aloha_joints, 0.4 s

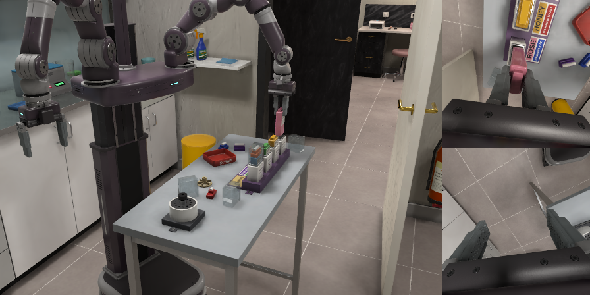R joints 59 19 28 103 0 30 -59, 246 -495 263, 0 0 -100, 0 100 0, 94. L joints 25 41 16 94 0 29 81, 442 366 204, 0 0 -100, -96 -29 0, 23. Torso joints 906. Base. Camera 1335 -962 696, -62 68 -38, 74 67 -1
[0.438, 0.720, 0.272, 1.636, 0.008, 0.511, 1.421, 0.25, 1.029, 0.327, 0.492, 1.794, 0.000, 0.530, -1.029, 1.00, 0.906, 0.000, 0.000, 0.000]

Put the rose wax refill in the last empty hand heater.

[0.442, 0.738, 0.285, 1.632, 0.014, 0.473, 1.412, 0.13, 1.029, 0.328, 0.492, 1.794, 0.000, 0.530, -1.029, 1.00, 0.906, 0.000, 0.000, 0.000]
